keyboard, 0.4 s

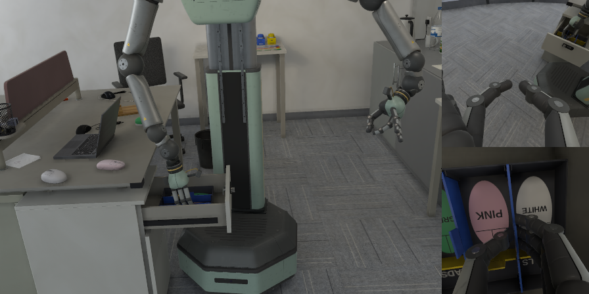R -189 874 1573, 21 97 -11, -5 -10 -99, 0, tips 0 -8 144, 23 6 146, 0 6 147, -23 7 146. L 503 586 1523, -71 57 -42, -51 0 86, 10, tips 0 15 145, 23 -102 129, 0 -12 147, -23 -101 131. Base. Camera 912, -2 38 93, 100 6 0

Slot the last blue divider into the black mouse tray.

R> f9
